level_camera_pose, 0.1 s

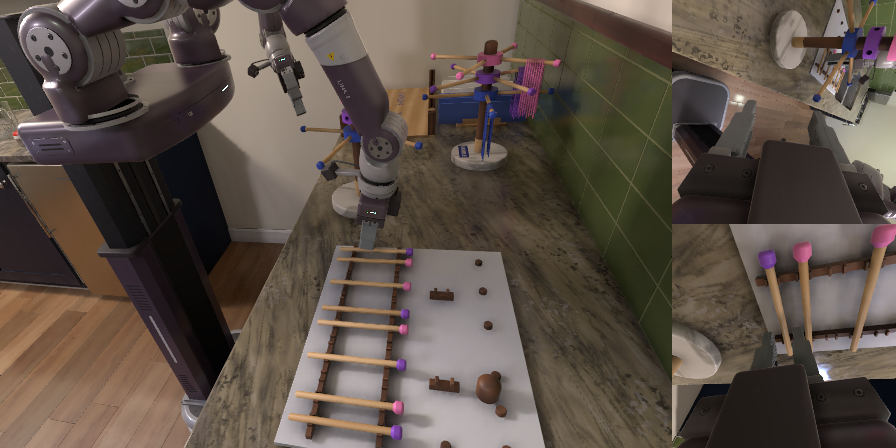R 14 451 595, -17 98 14, -21 11 -97, 23. L -137 304 1034, 28 64 -71, 3 -75 -67, 66. Base. Camera 508, -6 57 82, 99 11 0
R503613399483598514479511403023 L466576508528564429503425433066 B500500500

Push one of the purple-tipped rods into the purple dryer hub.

R504618399484598514479511403023
